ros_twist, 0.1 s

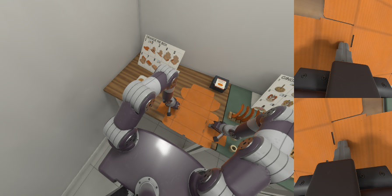R 478 -239 19, 34 33 -88, -2 -93 -36, 0. L 486 45 24, 34 -33 -88, -2 -94 34, 0. Base. Camera 4 34 840, 46 27 -84, 50 -87 0

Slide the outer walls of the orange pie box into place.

right_twist: {linear: {x: -0.001, y: 0.000, z: -0.004}, angular: {x: 0.00, y: 0.00, z: 0.00}}
right_gripper: {position: 0.000}
left_twist: {linear: {x: 0.000, y: -0.001, z: -0.008}, angular: {x: 0.00, y: 0.00, z: 0.00}}
left_gripper: {position: 0.000}
cmd_vel: {linear: {x: 0.000, y: 0.000}, angular: {z: 0.00}}
